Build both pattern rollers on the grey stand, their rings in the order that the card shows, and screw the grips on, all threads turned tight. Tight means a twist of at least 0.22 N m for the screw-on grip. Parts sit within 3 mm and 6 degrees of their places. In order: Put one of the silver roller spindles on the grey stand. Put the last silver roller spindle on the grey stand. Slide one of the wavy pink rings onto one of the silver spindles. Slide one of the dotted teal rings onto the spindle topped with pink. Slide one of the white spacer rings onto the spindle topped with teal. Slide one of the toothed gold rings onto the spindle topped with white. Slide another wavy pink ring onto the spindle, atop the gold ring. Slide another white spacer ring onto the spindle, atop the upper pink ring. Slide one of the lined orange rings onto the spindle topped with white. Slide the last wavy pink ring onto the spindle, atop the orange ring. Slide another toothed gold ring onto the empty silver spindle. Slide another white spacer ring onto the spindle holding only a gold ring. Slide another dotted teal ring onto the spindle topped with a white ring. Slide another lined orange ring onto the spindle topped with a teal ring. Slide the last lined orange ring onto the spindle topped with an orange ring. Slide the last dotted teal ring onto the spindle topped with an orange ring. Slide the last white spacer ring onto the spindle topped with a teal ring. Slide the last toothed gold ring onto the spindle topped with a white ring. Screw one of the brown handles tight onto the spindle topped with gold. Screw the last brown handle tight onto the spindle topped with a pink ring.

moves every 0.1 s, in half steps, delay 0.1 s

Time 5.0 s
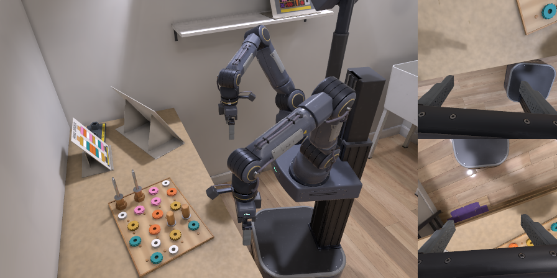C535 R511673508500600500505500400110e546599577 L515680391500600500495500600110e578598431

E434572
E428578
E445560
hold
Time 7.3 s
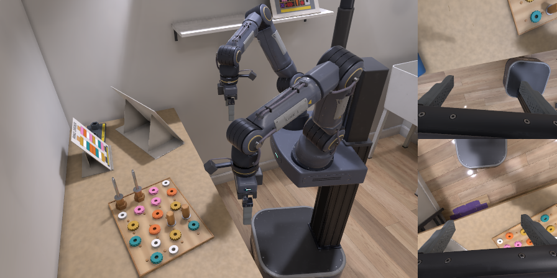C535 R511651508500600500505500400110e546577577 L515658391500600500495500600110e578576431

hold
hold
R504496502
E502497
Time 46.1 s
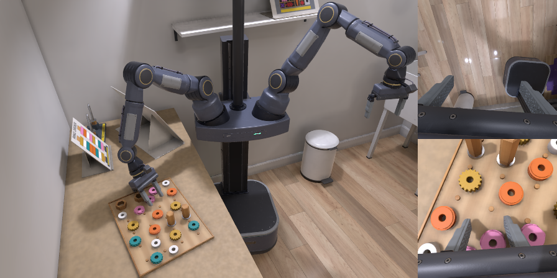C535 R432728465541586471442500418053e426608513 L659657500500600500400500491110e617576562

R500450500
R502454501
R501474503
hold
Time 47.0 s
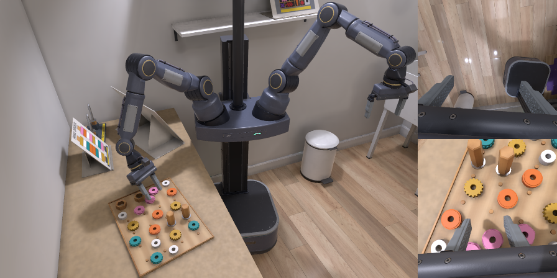C535 R431720465541586471442500419053e429602516 L659657500500600500400500491110e617576562

R473510513500518500500
R467516514500524500500
R474528511500518500500
R486538509500508500500
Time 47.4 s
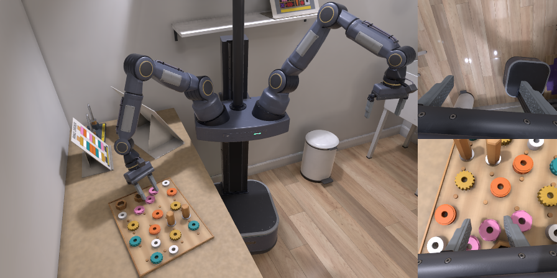C535 R426723467537587466432500427053e427603518 L659657500500600500400500491110e617576562

R495534504
R497522501500502500460
R500510500500502500460
R501504503500500500460
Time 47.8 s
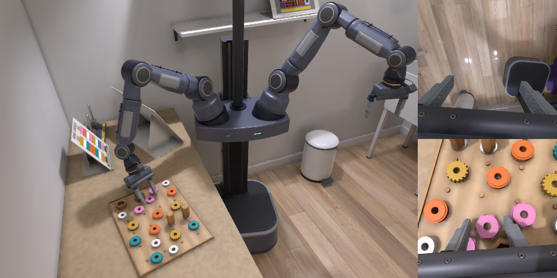C535 R425729468536586465430500429053e423608517 L659657500500600500400500491110e617576562

hold
hold
R501498503500500500460
R501498503500500500490
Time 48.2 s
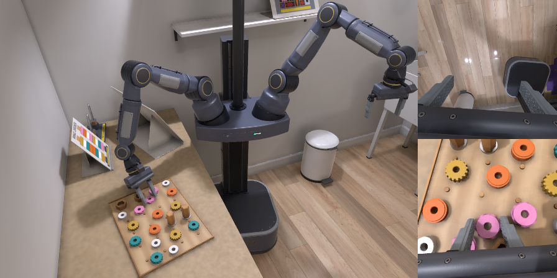C535 R425730468536587465430500428042e423608517 L659657500500600500400500491110e617576562

R499498502500500500490
R499498502500500500490
hold
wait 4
R502486501
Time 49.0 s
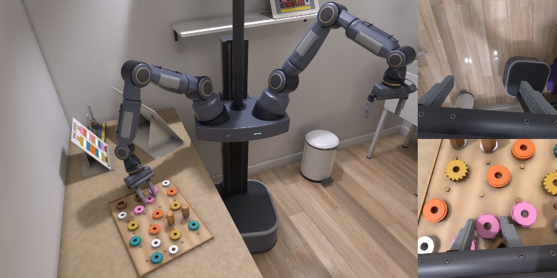C535 R425730468536587465430500428042e423608517 L659657500500600500400500491110e617576562

R501472503
R498452508500492500500
R495438513500482500500
R490418524500472500500
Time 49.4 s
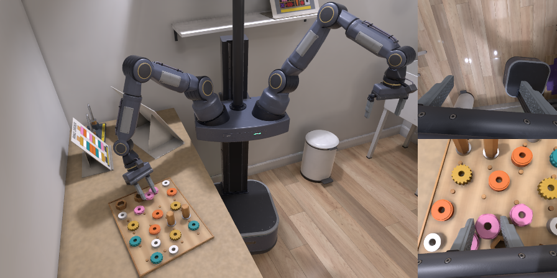C535 R425723469537587467433500426042e425604518 L659657500500600500400500491110e617576562

R485404533500466500500
R481396540500462500500
R480396542500460500500
R479396543500460500500
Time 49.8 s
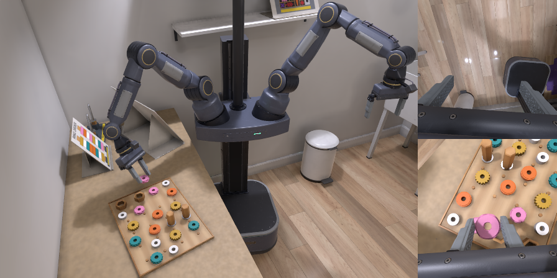C535 R421703476544587476453500412042e430593525 L659657500500600500400500491110e617576562

R479396543501460498500
R479394543501460498500
R479394543500458500500
R478394545500458500500
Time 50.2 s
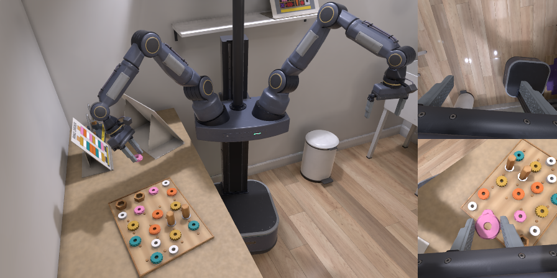C535 R417682484549587489479500402042e434585533 L659657500500600500400500491110e617576562

R478396545501460498500
R476404544501462498500
R472408548500460500500
R465418556500458500500
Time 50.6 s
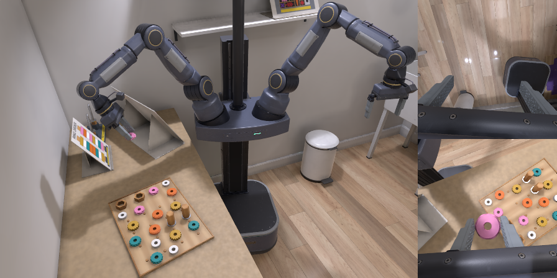C535 R412661493550587504508500400042e436581540 L659657500500600500400500491110e617576562

R462432563501460498500
R454448573501460498500
R446462580500460500500
R439474588500460500500
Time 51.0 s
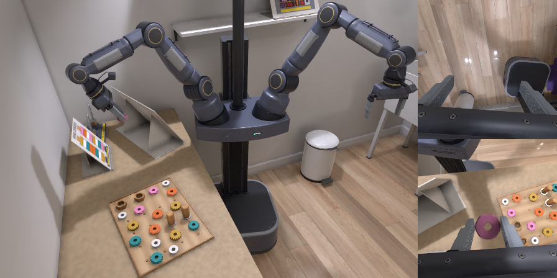C535 R403647507547587518536500407042e436580543 L659657500500600500400500491110e617576562

R438486591500460500500
R435492592502462501500
R434494594502462501500
R431496595500460500500
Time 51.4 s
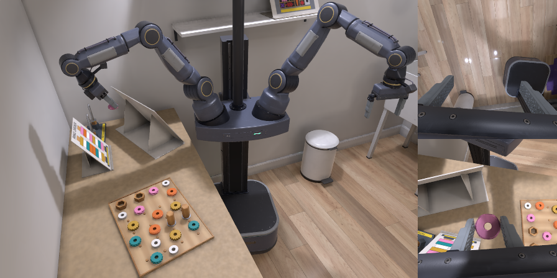C535 R390644526540587530561500420042e434580545 L659657500500600500400500491110e617576562

R431496595500460500500
R431494595502460501500
R431494595501460503500
R431494595499460502500
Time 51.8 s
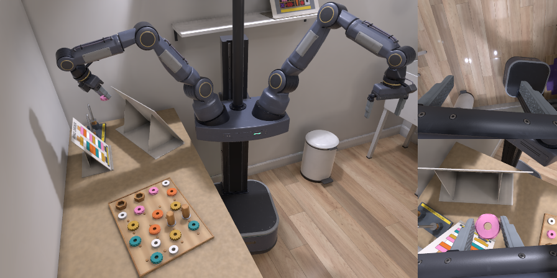C535 R375643545530586540581500441042e431582547 L659657500500600500400500491110e617576562

R430494597500460500500
R429494594500460500500
R430496592499462502500
R430498592501460503500
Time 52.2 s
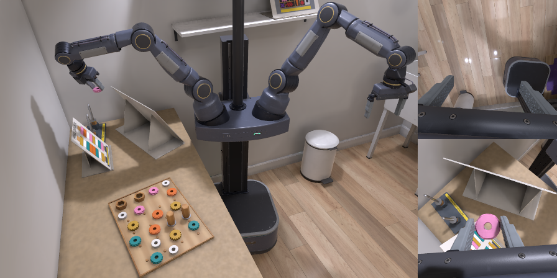C535 R361642565518586547594499466042e427584549 L659657500500600500400500491110e617576562

R430502592501460503500
R435512588499460502500
R437520589499460502500
R440530586499460502500
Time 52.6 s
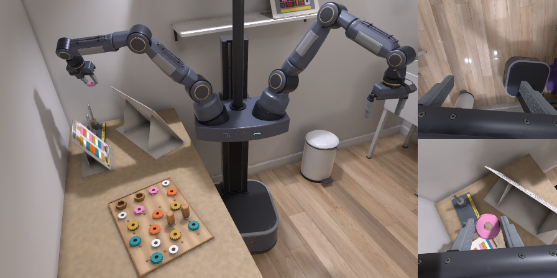C535 R347644584504587550600499494042e423587553 L659657500500600500400500491110e617576562

R444540583499460502500
R447552583499460502500
R448560581499460502500
R450564573499460502500
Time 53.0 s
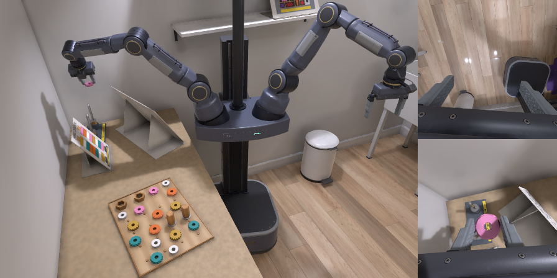C535 R335653601490587549598499522042e418590559 L659657500500600500400500491110e617576562

R451570567499460502500
R453578554499460502500
R455582542498460504500
R458584528498462504500
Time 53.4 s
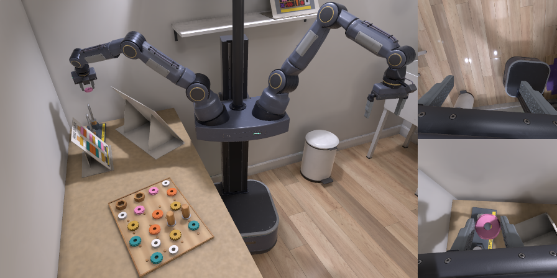C535 R325667614477587544588499548042e412596566 L659657500500600500400500491110e617576562

R462582516499466502500
R471564503499474502500
R483540498499484502500
R493518496499492502500
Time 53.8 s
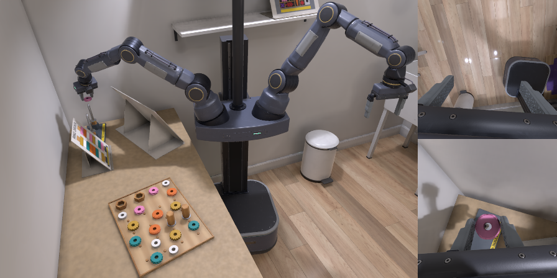C535 R318682617467587538575499566042e407603572 L659657500500600500400500491110e617576562

hold
hold
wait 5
R501510498
R499522497
